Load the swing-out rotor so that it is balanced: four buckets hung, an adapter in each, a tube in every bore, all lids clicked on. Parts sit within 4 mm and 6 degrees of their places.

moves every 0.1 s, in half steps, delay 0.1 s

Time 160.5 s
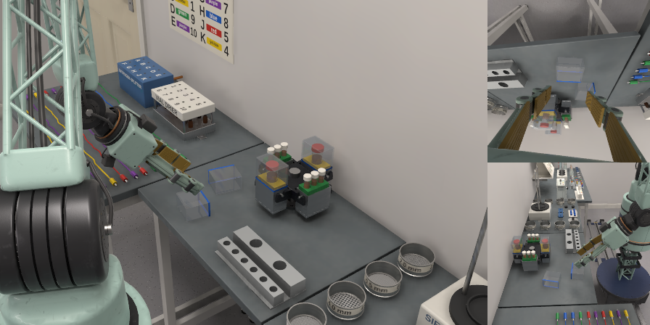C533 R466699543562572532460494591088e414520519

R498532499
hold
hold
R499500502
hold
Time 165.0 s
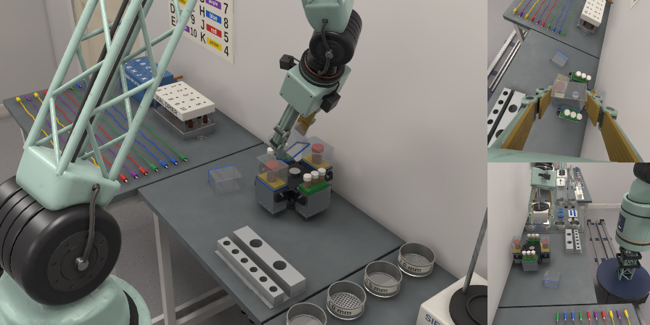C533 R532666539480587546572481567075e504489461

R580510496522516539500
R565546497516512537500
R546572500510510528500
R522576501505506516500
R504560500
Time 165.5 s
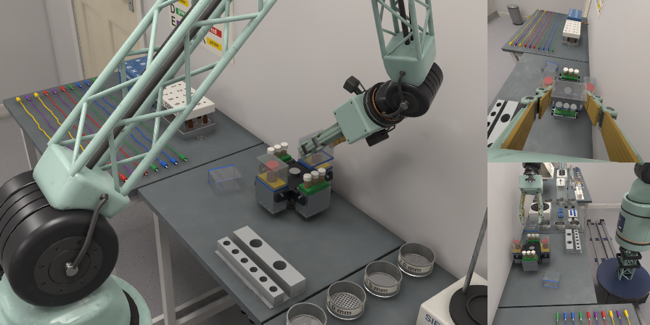C533 R549674538460571558582500557075e534508458

R497532501499502497500
hold
hold
R500500500
R500504500
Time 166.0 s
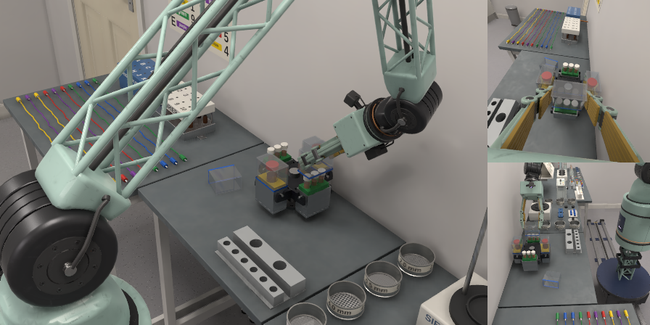C533 R549680538460571558583500556075e540514461

R500512500
R500522500
R500532500
R500538500
R500538500
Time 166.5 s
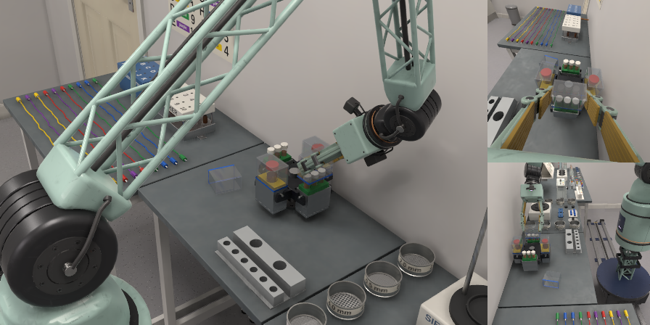C533 R549685538460571558582500557075e542517462

R500532500
R500526500
R500520500
hold
hold
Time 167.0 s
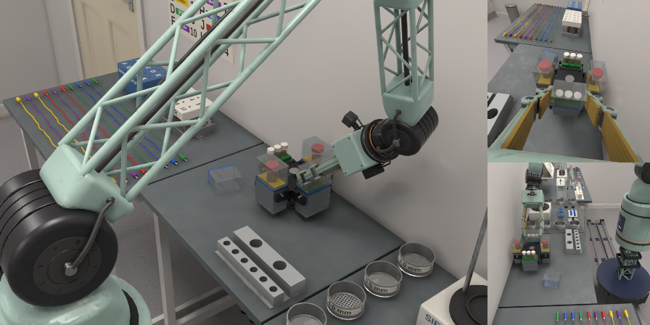C533 R549692538460570558582500557075e546523465

hold
hold
hold
hold
hold
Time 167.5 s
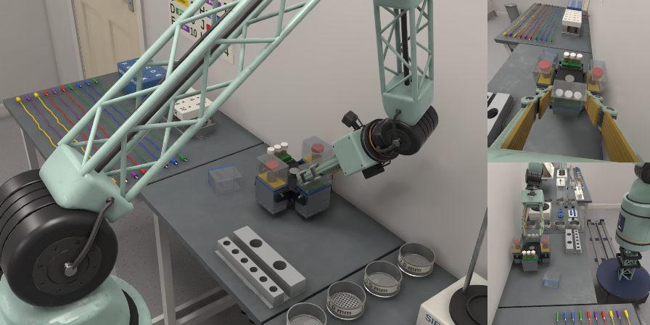C533 R549692538460571558582500557075e546523465

hold
hold
hold
hold
hold
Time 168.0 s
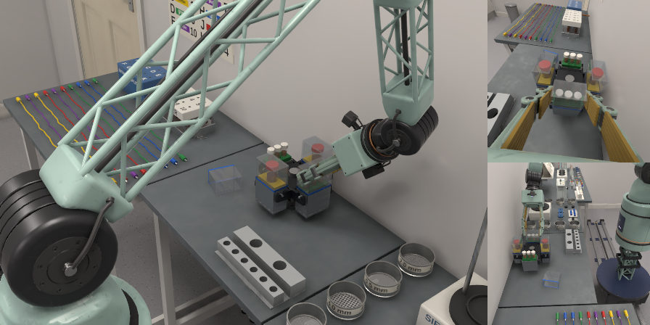C533 R549692538460571558582500557075e546523465

R499508502
R498514503
R497518505
R497522505
R495522504498500499500
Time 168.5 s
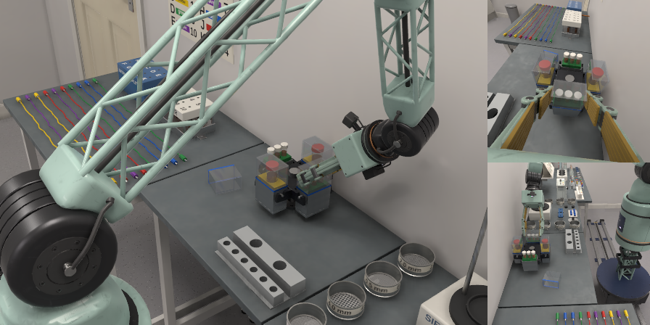C533 R549693538460570559582500557075e546523465

hold
R498514503
R499506502
R499498502
R500492500
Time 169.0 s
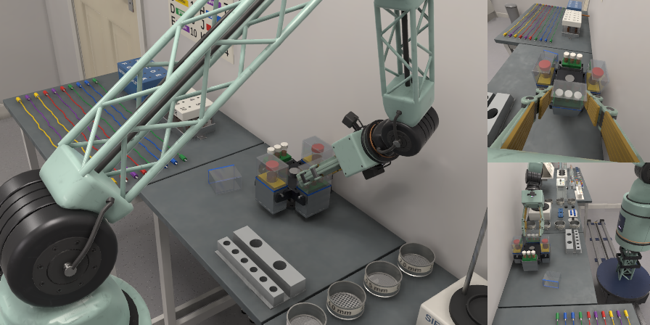C533 R549693538460571558582500557075e546523465

hold
hold
R500496500
hold
hold
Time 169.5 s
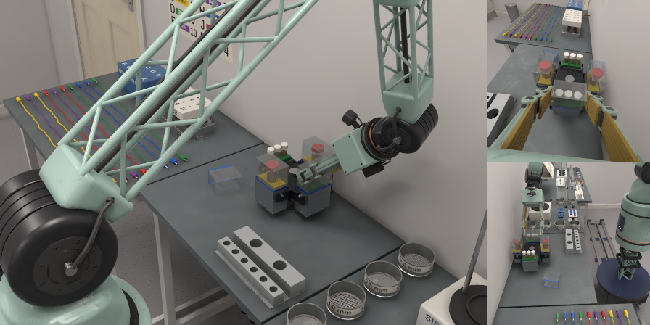C533 R549692538460571558582500557075e545522465

hold
R500504500
R500508500500500500511
hold
hold
hold
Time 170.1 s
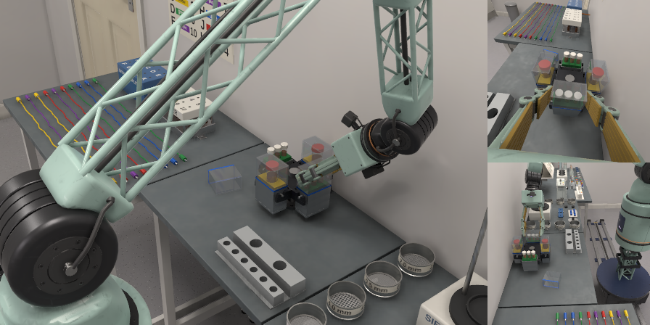C533 R549693538460571558582500557086e546523465

R500496500
R500464500
R497430501
R485406506497502498500
R470408518493504496500
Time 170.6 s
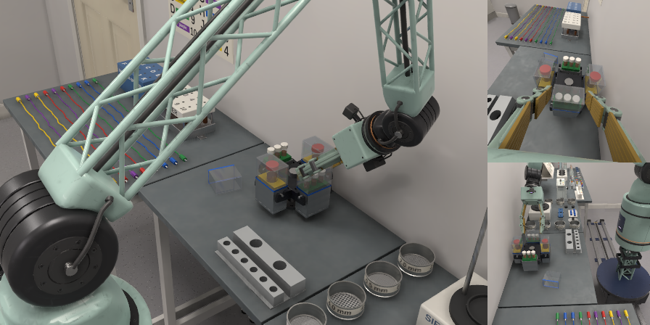C533 R549685538460571558583500556086e542517463

R439440535485506494500
R415482551480508491503
R401518559478508490500
R402526558479510488500
R405528552479510488500
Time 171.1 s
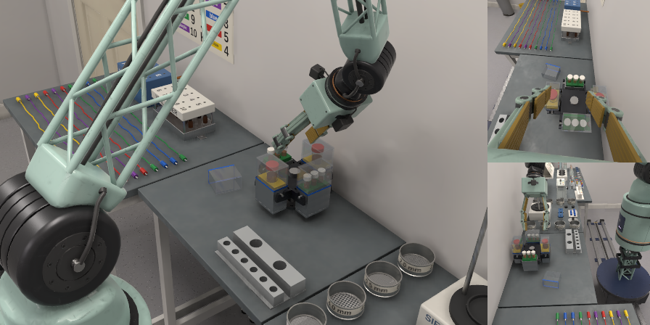C533 R532674547469581550586502551089e518501468

R406528553479510488500
R407528552476510489500
R407530552478510490500
R413532550481508489500
R423538544483508490500
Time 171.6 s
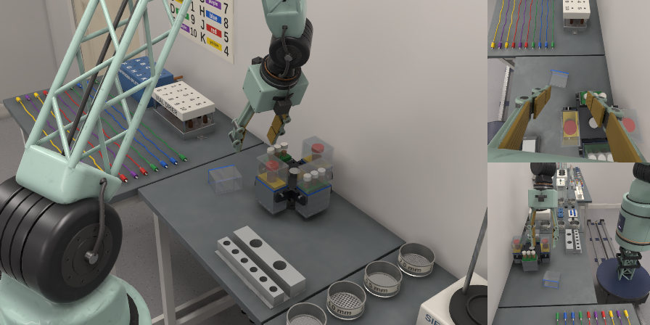C533 R508682561482592535591502542089e495499485

R435550539484508491500
R449574531490506494500
R464592519493504496500
R483590509
R496566503
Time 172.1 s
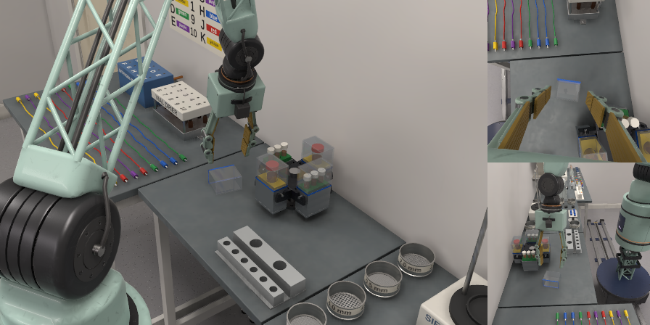C533 R492698569490597524593500537089e482509503

R503532499
hold
R502496501
hold
R502506501
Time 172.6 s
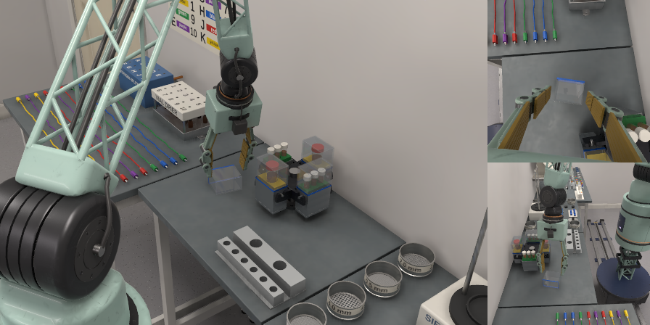C533 R491707570490596524593500537089e483516509

R500514500
R501526503
R501536503
R502538501
R502538501
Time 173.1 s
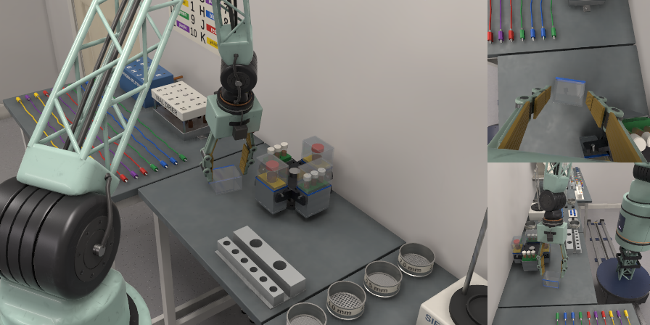C533 R491712570490597524593500537089e485520512

R500530500501502498478
R499516502
hold
hold
hold
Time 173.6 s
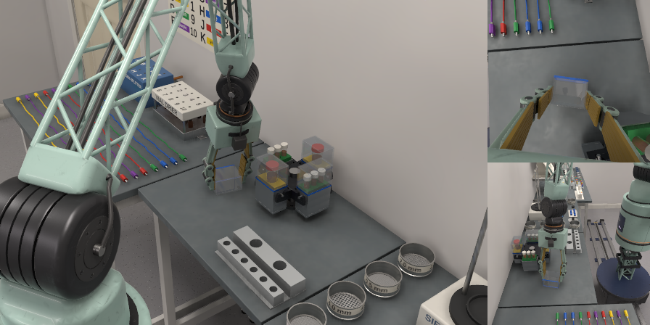C533 R491718570491597525593499536075e486524515

hold
R500490500
R500462500
R501436498
R501424498
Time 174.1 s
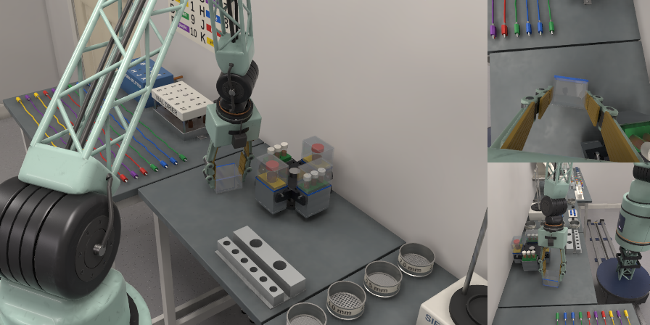C533 R491715570491596525593499536075e485522514

R501430498497498501500
R501444498494498499500
R504456500492498498500
R505466503491500495500
R509468500490500494500
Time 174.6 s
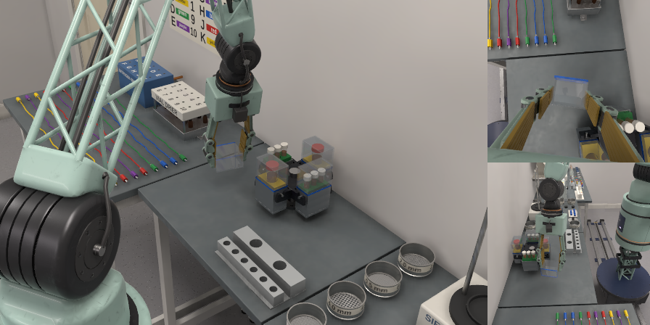C533 R492699570492597522593499537075e481510504

R509472500488498493500
R512476502484498491500
R515476502481498489500
R520476502474496485500
R526478503465494481500
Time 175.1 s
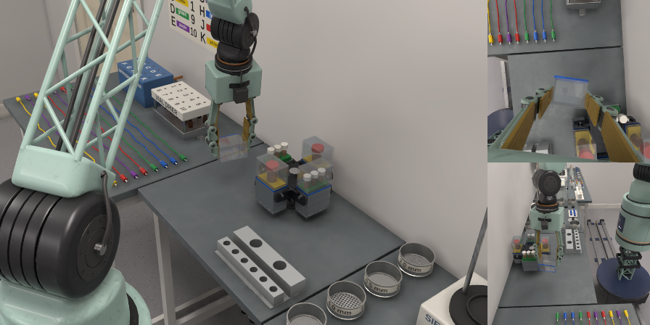C533 R495691571497599511592498538075e476507503

R534480505458494477500
R537478507453494474500
R540476506448494469500
R542474507445492467500
R544474506442492465500
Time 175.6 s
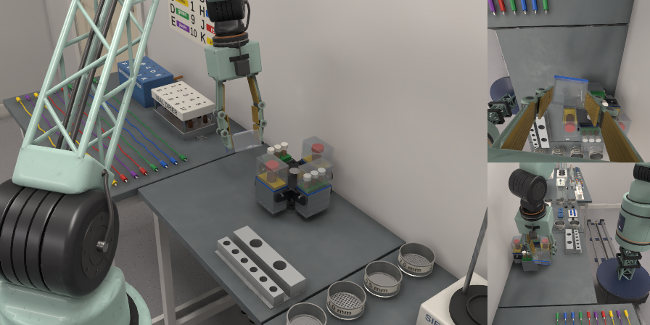C533 R503685572515596476590497544075e470517515

R543472505441490467500
R540474506439490466500
R540474506439490466500
R540478506439490466500
R538486505442490468500
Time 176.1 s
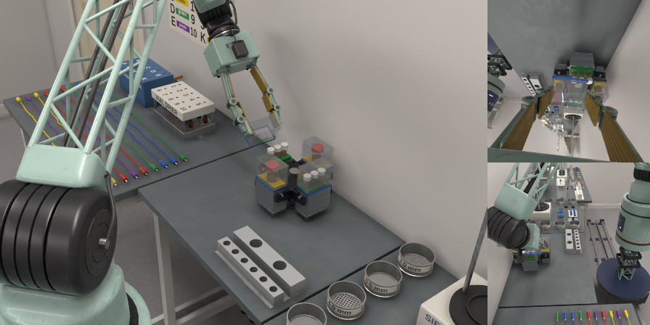C533 R515677574540567437586497551075e464546536

R537496504444490469500
R527522501456492476500
R514550499470494484500
R504546497483496493500
R501526498492496498500
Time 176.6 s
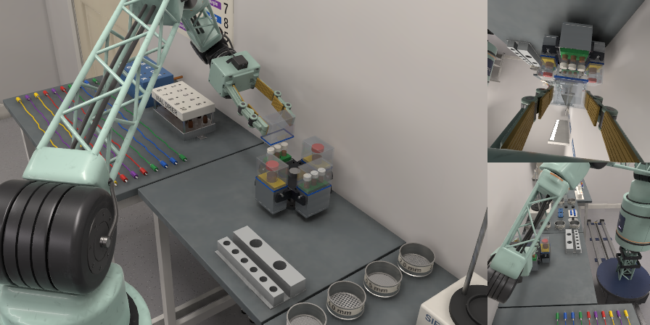C533 R523678575554529421583499556075e463581550

hold
R498500499
hold
hold
R498510499
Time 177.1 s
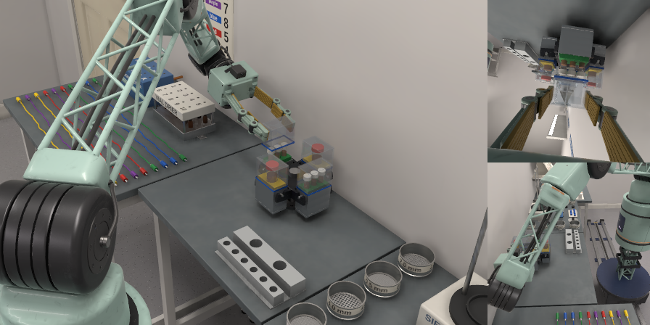C533 R523681575556526421581500558075e462585551

R497520501500502500500
R497530501
R499536502
R500538500
R500538500
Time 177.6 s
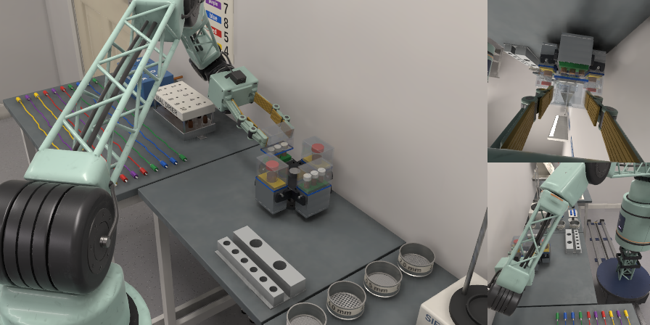C533 R523687575555526421582500557075e462590552

R501532498
R500524500
R500518500502498501500
hold
hold
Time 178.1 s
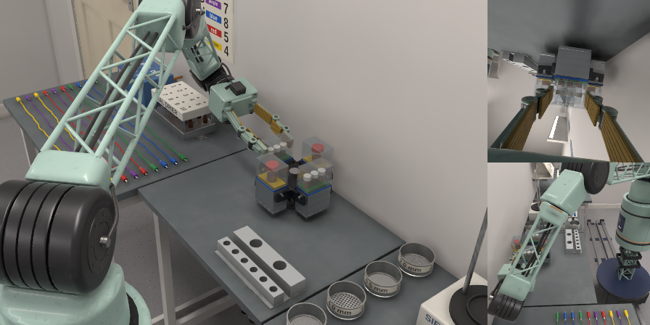C533 R523694575556525421582500557075e462596553

hold
hold
hold
hold
hold
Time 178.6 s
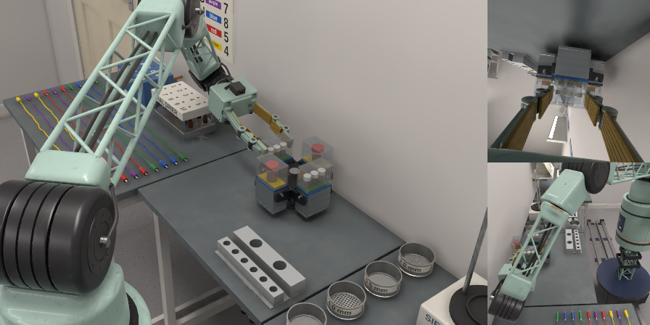C533 R523694575556525421582500558075e462596553

hold
R500508500
R501512498
R501516498
R502518497
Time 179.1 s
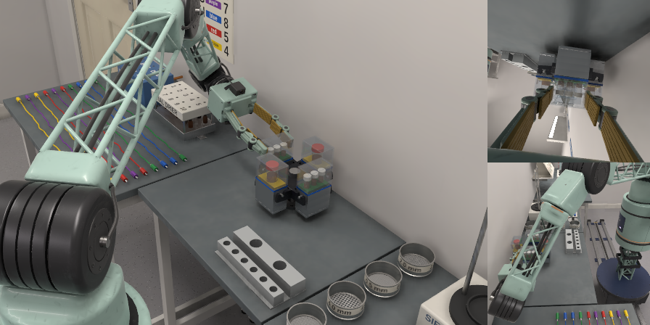C533 R523694575556525421582500558075e462597553

hold
hold
R501512498
R501506498
R500498500
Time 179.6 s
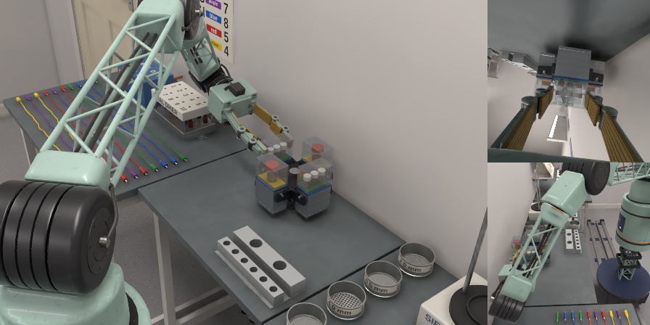C533 R523694575556524421582500558075e462597553

R500494500
R500492500
hold
hold
hold
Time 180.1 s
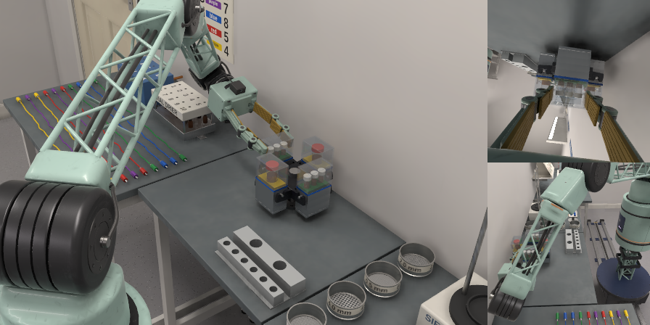C533 R523693575556526421582500558075e462595553

hold
hold
R500502500
R500506500500500500511
R500506500
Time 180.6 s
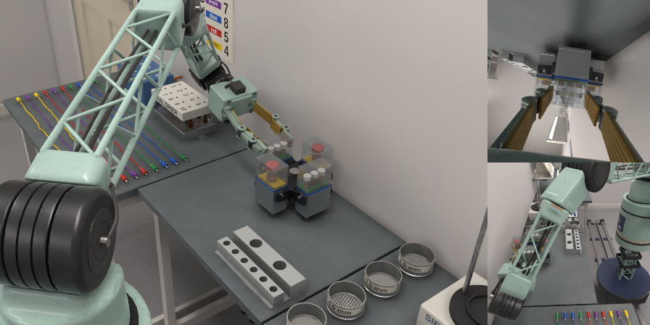C533 R523693575556526421582500558075e462595553

hold
hold
hold
hold
R500494500
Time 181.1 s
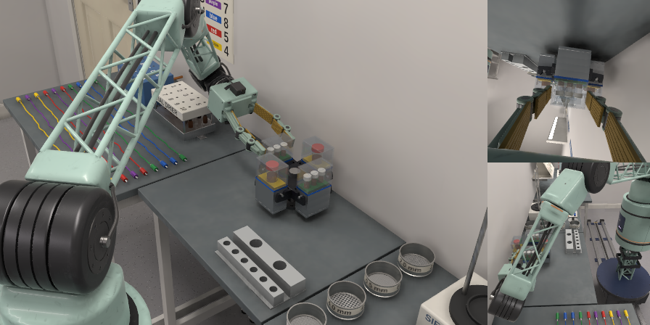C533 R523694575556526421582500558086e462596553

R500464500
R498428499
R493400496
R486390492
R471392482
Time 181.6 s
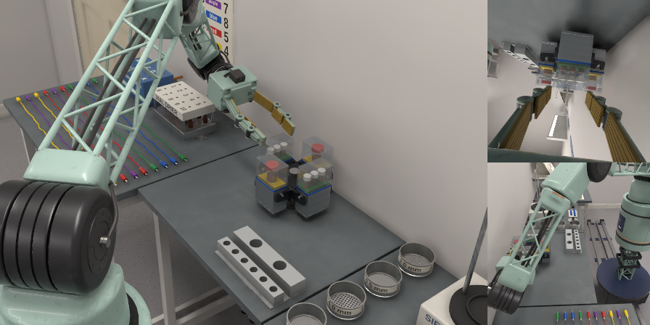C533 R522682575556526421581500558086e461585551

R456398471
R442408461
R433420456
R437446461
R453474469
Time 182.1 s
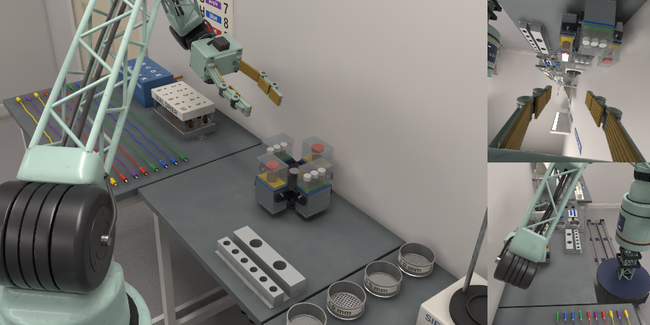C533 R511657567557526422581499559086e453558543

R475494484
hold
hold
hold
hold
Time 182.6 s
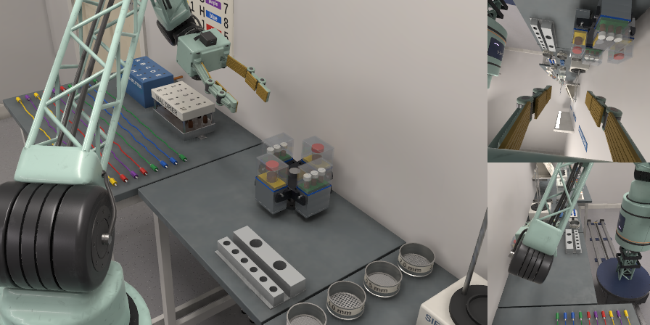C533 R504653562556526422581499558086e450552541

hold
hold
hold
hold
hold
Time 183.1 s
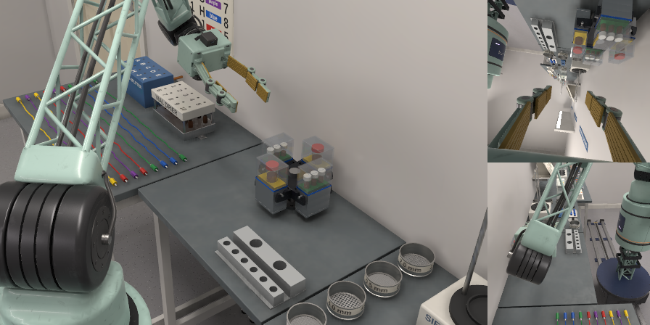C533 R504653562556526421582500558086e450553541

hold
hold
hold
hold
hold
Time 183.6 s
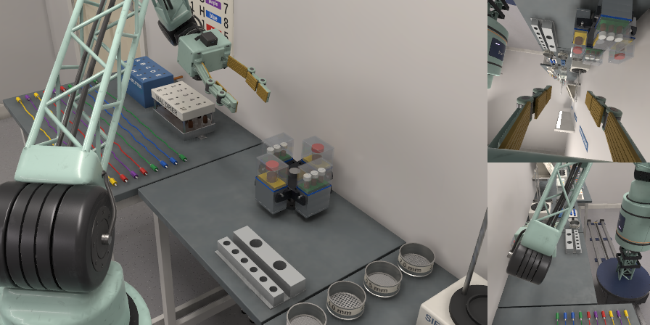C533 R504653562556526421582500558086e450553541

done
